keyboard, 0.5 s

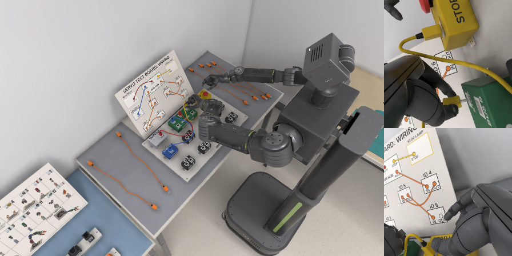R 60 1185 1059, -68 35 -65, -69 0 72, 18, tips 13 18 104, 13 61 105, 6 37 62, -8 34 55, -18 33 50. L -44 1223 957, -86 51 0, 1 3 -100, 2, tips 9 -28 103, 14 -47 106, 6 -38 53, -8 -36 47, -18 -35 43. Base. Camera 2067, -1 84 55, 100 2 0

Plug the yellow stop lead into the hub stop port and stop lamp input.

L> d1 r2 s1 i9 q1 l13 x2
